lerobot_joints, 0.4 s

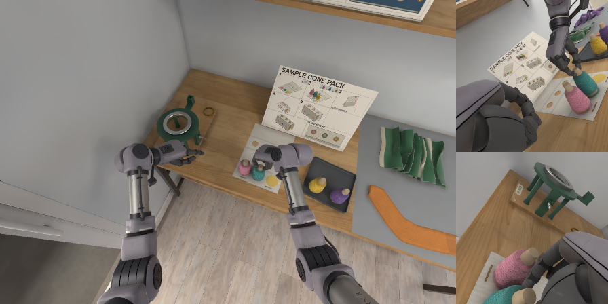R joints 18 2 81 27 -73 -46, 554 -212 101, 0 -2 -100, 72 70 -2, 7, tips 15 31 124, 22 61 125, 5 45 63, -12 43 55, -28 40 50. L joints 28 -4 76 47 -81 -65, 592 82 178, 12 -28 -95, -35 88 -31, 0, tips 33 -78 95, 26 -110 121, 5 -40 64, -11 -38 59, -27 -36 55. Torso joints 678. Base. Camera 224 -11 892, 47 -8 -88, -18 -98 0
{"right_j1.pos": 18.3, "right_j2.pos": 1.7, "right_j3.pos": 81.2, "right_j4.pos": 26.8, "right_j5.pos": -73.3, "right_j6.pos": -46.3, "right_grip.pos": 8, "right_thumb_x.pos": 14.6, "right_thumb_y.pos": 30.7, "right_thumb_z.pos": 124.5, "right_index_x.pos": 21.7, "right_index_y.pos": 61.1, "right_index_z.pos": 125.1, "right_middle_x.pos": 5.0, "right_middle_y.pos": 44.8, "right_middle_z.pos": 63.2, "right_ring_x.pos": -11.8, "right_ring_y.pos": 42.9, "right_ring_z.pos": 55.3, "right_little_x.pos": -27.8, "right_little_y.pos": 40.3, "right_little_z.pos": 50.5, "left_j1.pos": 27.9, "left_j2.pos": -3.6, "left_j3.pos": 76.4, "left_j4.pos": 46.6, "left_j5.pos": -80.5, "left_j6.pos": -65.1, "left_grip.pos": 0, "left_thumb_x.pos": 33.0, "left_thumb_y.pos": -78.5, "left_thumb_z.pos": 94.7, "left_index_x.pos": 26.5, "left_index_y.pos": -110.4, "left_index_z.pos": 121.1, "left_middle_x.pos": 5.0, "left_middle_y.pos": -40.3, "left_middle_z.pos": 63.5, "left_ring_x.pos": -11.2, "left_ring_y.pos": -37.7, "left_ring_z.pos": 59.0, "left_little_x.pos": -26.9, "left_little_y.pos": -36.4, "left_little_z.pos": 54.8, "t1.pos": 677.8, "forward.pos": 0.0, "left.pos": 0.0, "turn_left.pos": 0.0}

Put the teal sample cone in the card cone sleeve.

{"right_j1.pos": 18.6, "right_j2.pos": 1.6, "right_j3.pos": 79.7, "right_j4.pos": 26.3, "right_j5.pos": -72.8, "right_j6.pos": -46.6, "right_grip.pos": 0, "right_thumb_x.pos": 16.3, "right_thumb_y.pos": 40.9, "right_thumb_z.pos": 120.9, "right_index_x.pos": 20.8, "right_index_y.pos": 50.9, "right_index_z.pos": 121.5, "right_middle_x.pos": 5.0, "right_middle_y.pos": 44.8, "right_middle_z.pos": 63.1, "right_ring_x.pos": -11.7, "right_ring_y.pos": 42.9, "right_ring_z.pos": 55.2, "right_little_x.pos": -27.6, "right_little_y.pos": 40.4, "right_little_z.pos": 50.4, "left_j1.pos": 27.9, "left_j2.pos": -3.6, "left_j3.pos": 76.4, "left_j4.pos": 46.6, "left_j5.pos": -80.5, "left_j6.pos": -65.1, "left_grip.pos": 0, "left_thumb_x.pos": 33.5, "left_thumb_y.pos": -78.1, "left_thumb_z.pos": 94.9, "left_index_x.pos": 26.4, "left_index_y.pos": -110.4, "left_index_z.pos": 121.2, "left_middle_x.pos": 5.0, "left_middle_y.pos": -40.3, "left_middle_z.pos": 63.5, "left_ring_x.pos": -11.0, "left_ring_y.pos": -37.8, "left_ring_z.pos": 58.9, "left_little_x.pos": -26.7, "left_little_y.pos": -35.6, "left_little_z.pos": 55.1, "t1.pos": 677.8, "forward.pos": 0.0, "left.pos": 0.0, "turn_left.pos": 0.0}
